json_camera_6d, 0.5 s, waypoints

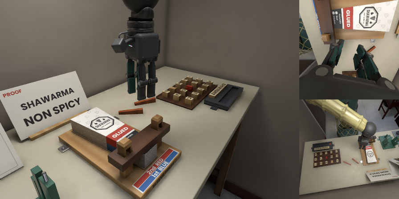R -23 -29 503, -1 90 44, -56 -37 74, 40. Camera 361, 1 -89 -46
{"arm": {"position": [-0.023, -0.029, 0.503], "rotation": [-0.826, 0.239, -0.511, -0.564, -0.374, 0.736], "gripper": 0.040}}

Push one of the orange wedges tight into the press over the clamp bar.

{"arm": {"position": [-0.030, -0.050, 0.617], "rotation": [-0.994, 0.039, -0.103, -0.109, -0.456, 0.883], "gripper": 0.040}}
